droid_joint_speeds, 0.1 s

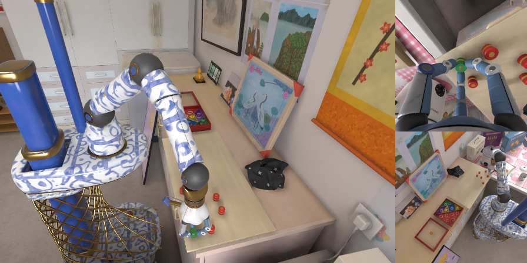R joints 42 44 -19 96 20 42 -101, 342 -410 36, 1 0 -100, 86 51 1, 20, tips 0 -19 146, 15 9 146, -16 8 146. Torso joints 524. Base. Camera 223 -821 723, 22 79 -56, 97 -25 4

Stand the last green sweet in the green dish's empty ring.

[-0.02, -0.08, -0.02, 0.00, -0.03, 0.07, 0.02, 0.97, 0.000, 0.000, 0.000, 0.000, 0.000, 0.000, 0.000, 0.000, 0.000, 0.000, 0.000, 0.000, 0.00]
